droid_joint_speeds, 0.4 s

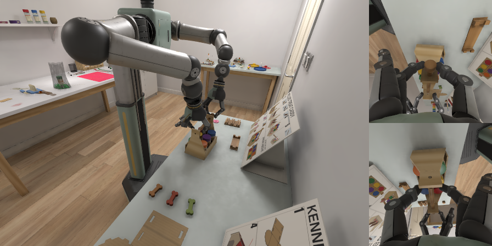R joints 93 87 -112 129 -58 -2 -32, 373 -317 153, 11 32 -94, -94 33 0, 35, tips 0 -28 145, 23 101 131, 0 26 147, -23 101 131. L joints 85 2 -100 88 -65 1 -24, 434 -143 144, -9 -26 -96, 94 -35 0, 18, tips 0 19 143, 23 -87 142, 0 -17 146, -23 -77 145. Torso joints 820. Base. Camera 421 -958 566, -15 85 -51, 98 18 2

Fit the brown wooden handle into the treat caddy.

[0.00, 0.00, 0.00, 0.00, 0.00, 0.00, 0.00, 0.71, 0.000, 0.000, 0.000, 0.000, 0.000, 0.000, 0.000, 0.000, 0.000, 0.000, 0.000, 0.000, 0.00, -0.04, 0.00, -0.03, 0.00, 0.00, 0.01, 0.97, 0.000, 0.000, 0.000, 0.000, 0.000, 0.000, 0.000, 0.000, 0.000, 0.000, 0.000, 0.000, 0.000, 0.000, 0.000, 0.000]
